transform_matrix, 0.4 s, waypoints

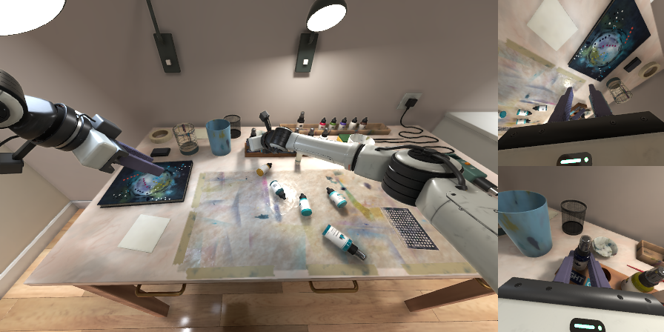R 775 -41 43, 78 29 -55, 35 -94 1, 32. L 482 237 172, 47 -24 -85, 66 74 15, 40. Base. Head -2 42. Camera 153 -3 458, 74 -3 -67, -3 -100 0
right matrix: 0.512 0.350 0.785 0.775 0.196 -0.937 0.290 -0.041 0.836 0.005 -0.548 0.043; gripper: 0.032
left matrix: -0.590 0.657 0.468 0.482 0.629 0.738 -0.243 0.237 -0.506 0.151 -0.849 0.172; gripper: 0.040
base: 0.000 0.000 0.000
head: -0.034 0.732

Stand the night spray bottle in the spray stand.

right matrix: 0.512 0.350 0.785 0.775 0.196 -0.937 0.290 -0.042 0.836 0.005 -0.548 0.041; gripper: 0.042
head: -0.032 0.731
